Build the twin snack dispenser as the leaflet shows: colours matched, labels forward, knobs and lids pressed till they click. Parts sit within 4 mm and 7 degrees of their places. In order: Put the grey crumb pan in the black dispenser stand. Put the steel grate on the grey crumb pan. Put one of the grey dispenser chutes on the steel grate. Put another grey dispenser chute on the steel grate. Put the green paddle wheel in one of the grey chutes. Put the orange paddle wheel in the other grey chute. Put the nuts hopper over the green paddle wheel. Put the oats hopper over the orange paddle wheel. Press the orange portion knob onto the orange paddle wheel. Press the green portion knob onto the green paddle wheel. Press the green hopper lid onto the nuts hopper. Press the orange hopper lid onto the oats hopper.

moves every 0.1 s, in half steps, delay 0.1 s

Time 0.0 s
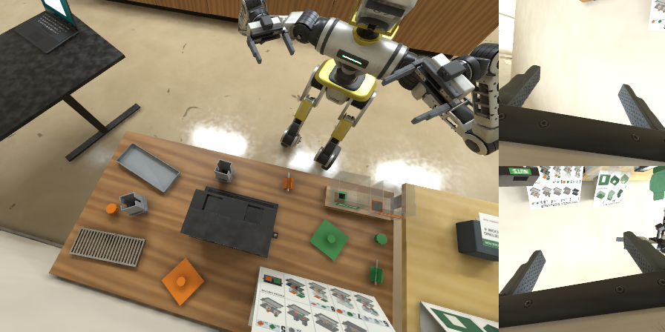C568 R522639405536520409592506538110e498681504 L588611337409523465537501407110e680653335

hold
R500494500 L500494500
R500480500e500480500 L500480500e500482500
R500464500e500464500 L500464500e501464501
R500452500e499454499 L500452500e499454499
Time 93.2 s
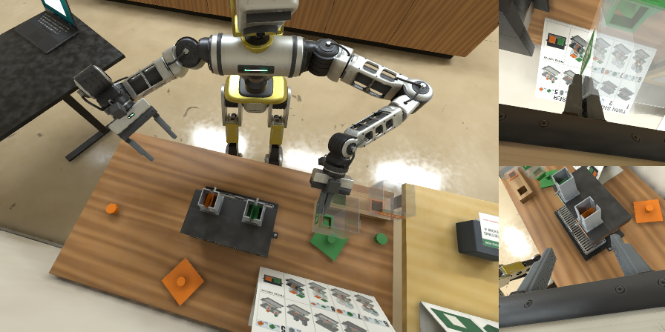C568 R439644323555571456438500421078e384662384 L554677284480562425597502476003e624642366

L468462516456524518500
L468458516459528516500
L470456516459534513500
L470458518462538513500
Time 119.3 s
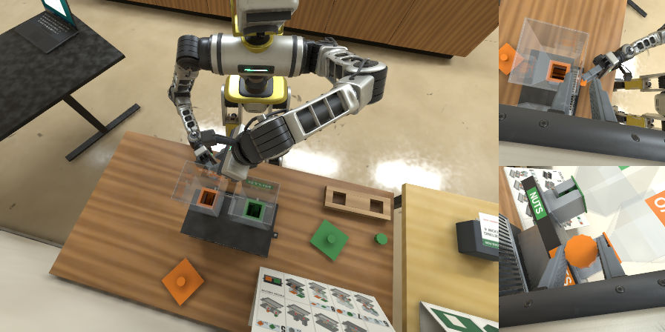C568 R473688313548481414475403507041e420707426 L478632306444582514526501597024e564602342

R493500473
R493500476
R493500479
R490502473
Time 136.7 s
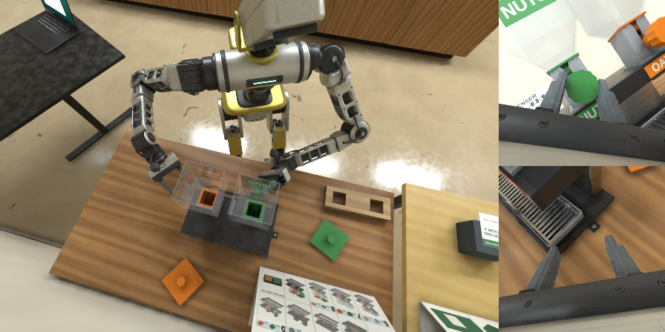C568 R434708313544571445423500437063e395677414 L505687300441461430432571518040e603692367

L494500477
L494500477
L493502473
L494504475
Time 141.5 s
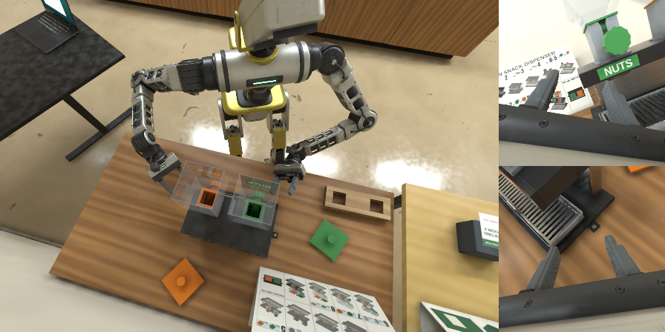C568 R434708314545571445423500437063e395677414 L528697303463476410418553520062e613692381

L575530456545464525500e503498500
L575532459545466525500e503492492
L575534459545466525500e504492487
L575536462545466525500e503490483
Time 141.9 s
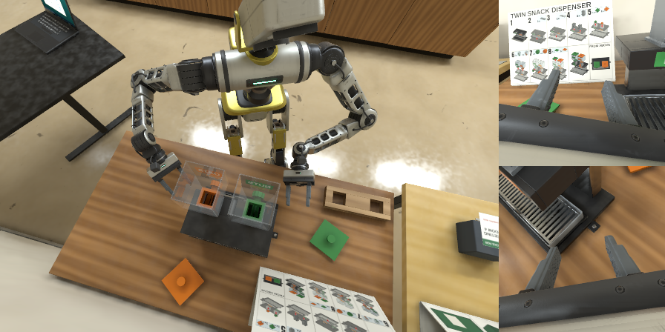C568 R434708314544571445423500437063e395677414 L544703294490503401406531511059e613692382

L576540463545466525500e503486480
L578542464547466527500e503484477
L579542466545466528500e503482475
L571540472542468525500
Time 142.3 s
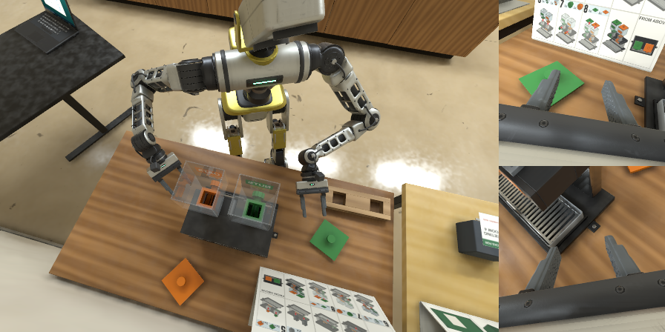C568 R434708314545571445423500437063e395677414 L558710287508531405401514496059e614689378

L559536477537474520500
L538526484525482514500
L518512493
hold
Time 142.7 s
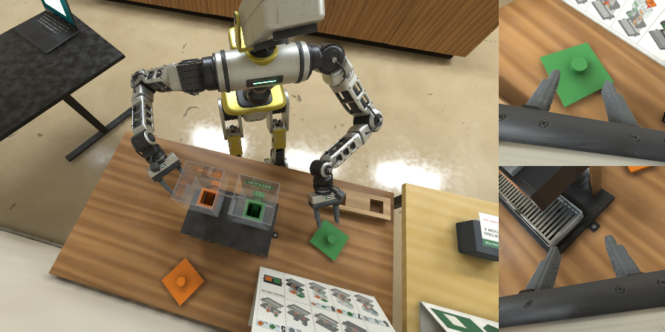C568 R434708314544571445423500437063e395677414 L572718281519559421403501477059e614687374

hold
hold
L504514484
L507528467
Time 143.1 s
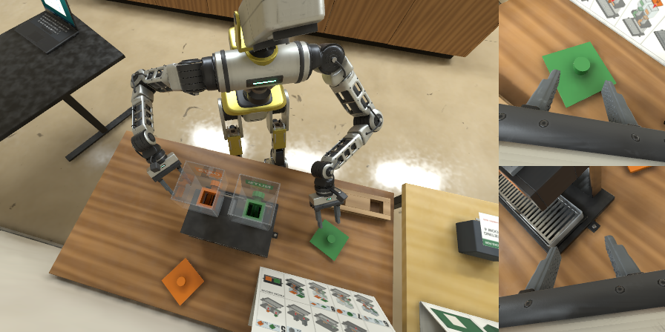C568 R434708314544571445423500437063e395677414 L574719280520561423403500475059e614686373

L510534459501500501500
L510534459
L510530462
L508526466
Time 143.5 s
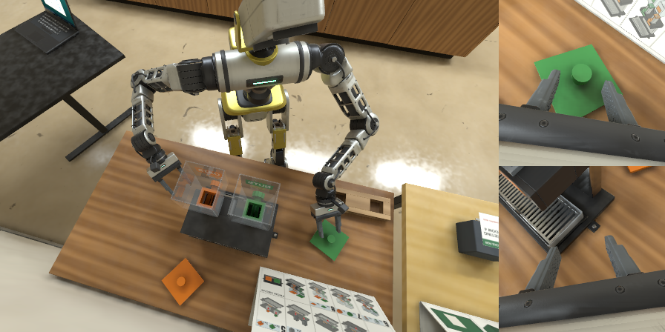C568 R434708314544571445423500437063e395677414 L576727271519562424403500475059e610688370

L508520475
L504516482
L504508490
hold
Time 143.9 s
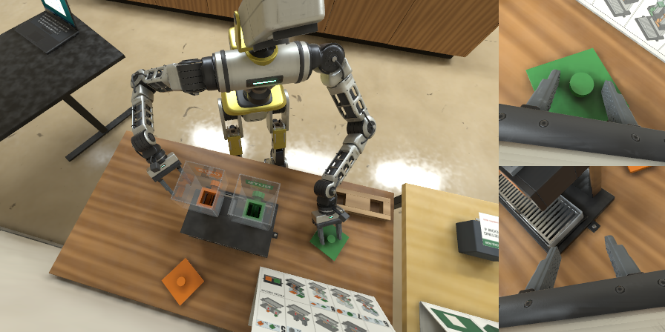C568 R434708314544571445423500437063e395677414 L577731266519562424403500475059e607689368

L500500500
L499500501500500500460
L499500501500500500460
L500500500500500500464
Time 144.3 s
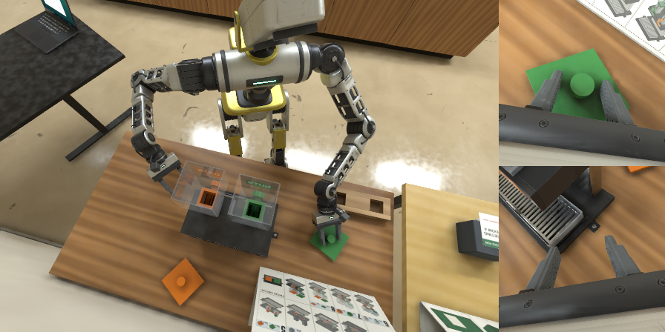C568 R434708314544571445423500437063e395677414 L577731266519562424403500475038e607689367

Le501494496
hold
hold
hold
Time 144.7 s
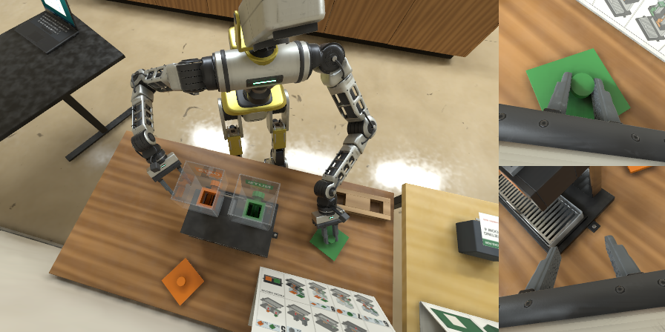C568 R434708314544571445423500437063e395677414 L577731266519562424403500475029e607688367

L500470500
L497438500
L490408499500504500500
L480400497500508500500e517464480
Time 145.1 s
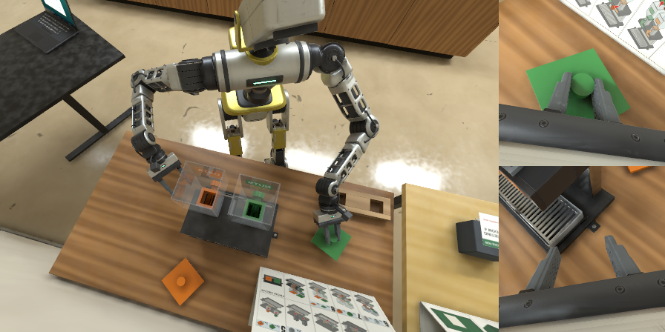C568 R434708313544571445423500437063e395677414 L577722266519562424403500476029e609686367

L470392496500510503500e514460475
L463394497501514504500e510462473
L455396497501518504500e506462472
L452398497501522504500
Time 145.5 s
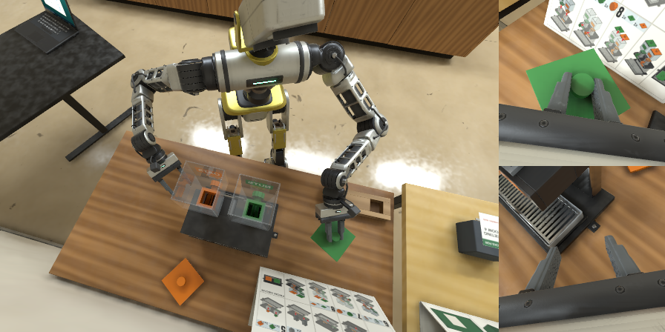C568 R434708313544571445423500437063e395677414 L570700266511562423401498485029e612679362

L449398497501524504500
L449398497501526504500
L452396497500526506500
L455396500500524506500
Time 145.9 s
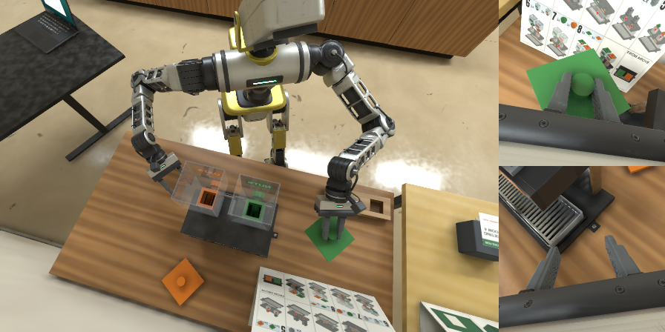C568 R434708313544571445423500437063e395677414 L559678265495563423400495503029e611670355

L458396500500524506500
L458396500499526504500e490444470
L455396503499526504500e484446470
L453396507499526504500e477446469
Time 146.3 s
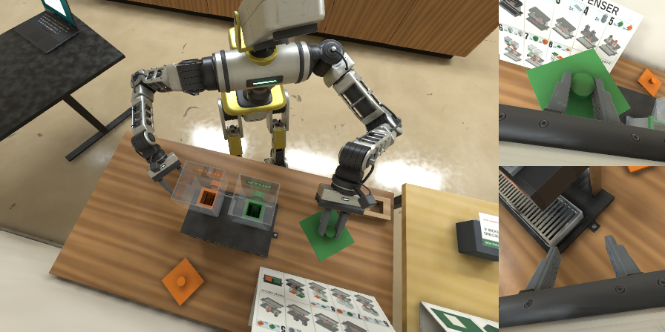C568 R434708313544571445423500437063e395677414 L550655265478563425403491521029e609660348

L445400513497528503500
L438408517497530500500
L429424523496530499500
L421442528496532499500
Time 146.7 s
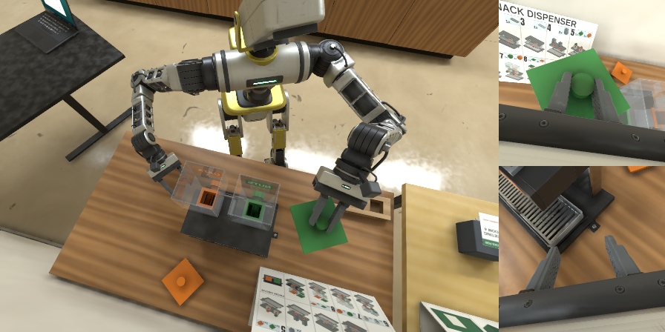C568 R434708314544571445423500437063e395677414 L538635268462561431409491541029e603649342

L408464536497534497500
L398482543497536494500
L394500547496536493500
L400510547496534493500
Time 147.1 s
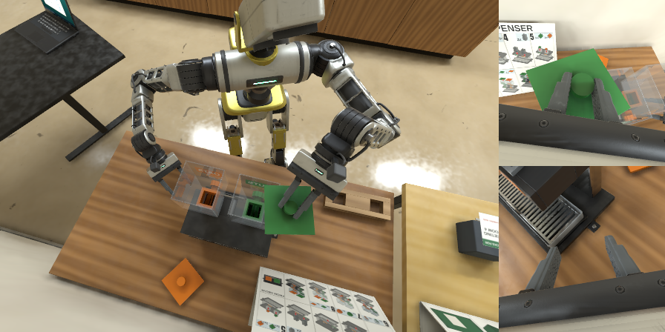C568 R434708314544571445423500437063e395677414 L520628275449561439420494560029e594643337

L414516541496530496500
L434516533496526496500
L462510518497516497500
hold
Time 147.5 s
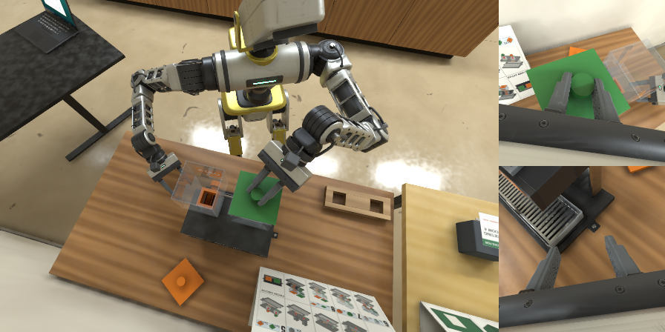C568 R434708313544571445423500437063e395677414 L501631285439562451437500578029e586644334

hold
hold
hold
L503498497
hold
